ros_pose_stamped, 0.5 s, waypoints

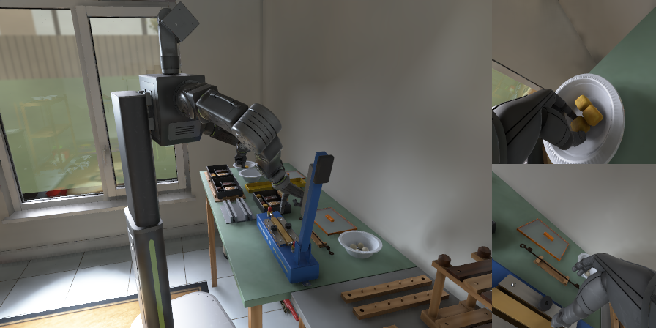R 344 -359 142, 0 0 -100, 94 -34 0, 74, tips 13 -4 105, 20 83 106, 6 83 105, -9 34 55, -18 33 50. L 569 415 26, -4 -11 -99, -31 -94 12, 11, tips 12 -23 105, 12 -55 105, 6 -37 59, -8 -34 52, -18 -33 47. Base. Camera -292 -1148 652, 47 83 -32, 87 -50 -2
right_pose: {position: {x: 0.3442, y: -0.3586, z: 0.1423}, orientation: {x: -0.818, y: -0.575, z: 0.001, w: 0.001}}
right_gripper: {position: 0.0745}
right_thumb: {thumb_x: 0.0130, thumb_y: -0.0040, thumb_z: 0.1047}
right_index: {index_x: 0.0205, index_y: 0.0832, index_z: 0.1056}
right_middle: {middle_x: 0.0056, middle_y: 0.0831, middle_z: 0.1052}
right_ring: {ring_x: -0.0087, ring_y: 0.0339, ring_z: 0.0552}
right_little: {little_x: -0.0183, little_y: 0.0329, little_z: 0.0498}
left_pose: {position: {x: 0.5687, y: 0.4152, z: 0.0262}, orientation: {x: 0.986, y: -0.156, z: -0.010, w: 0.058}}
left_gripper: {position: 0.0108}
left_thumb: {thumb_x: 0.0123, thumb_y: -0.0226, thumb_z: 0.1045}
left_index: {index_x: 0.0125, index_y: -0.0551, index_z: 0.1053}
left_middle: {middle_x: 0.0056, middle_y: -0.0369, middle_z: 0.0586}
left_ring: {ring_x: -0.0079, ring_y: -0.0335, ring_z: 0.0524}
left_little: {little_x: -0.0178, little_y: -0.0328, little_z: 0.0474}
base: {forward: 0.0000, left: 0.0000, turn_left: 0.000}

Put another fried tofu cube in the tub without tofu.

right_pose: {position: {x: 0.3443, y: -0.3586, z: 0.1422}, orientation: {x: -0.818, y: -0.575, z: 0.001, w: 0.000}}
right_gripper: {position: 0.0744}
right_thumb: {thumb_x: 0.0131, thumb_y: -0.0039, thumb_z: 0.1048}
right_index: {index_x: 0.0204, index_y: 0.0831, index_z: 0.1056}
right_middle: {middle_x: 0.0055, middle_y: 0.0832, middle_z: 0.1052}
right_ring: {ring_x: -0.0088, ring_y: 0.0340, ring_z: 0.0544}
right_little: {little_x: -0.0181, little_y: 0.0330, little_z: 0.0498}
left_pose: {position: {x: 0.5598, y: 0.4092, z: 0.0745}, orientation: {x: 0.980, y: -0.191, z: -0.013, w: 0.057}}
left_gripper: {position: 0.0000}
left_thumb: {thumb_x: 0.0125, thumb_y: -0.0271, thumb_z: 0.1037}
left_index: {index_x: 0.0127, index_y: -0.0506, index_z: 0.1044}
left_middle: {middle_x: 0.0055, middle_y: -0.0368, middle_z: 0.0583}
left_ring: {ring_x: -0.0080, ring_y: -0.0336, ring_z: 0.0531}
left_little: {little_x: -0.0172, little_y: -0.0327, little_z: 0.0481}
base: {forward: 0.0000, left: 0.0001, turn_left: 0.000}
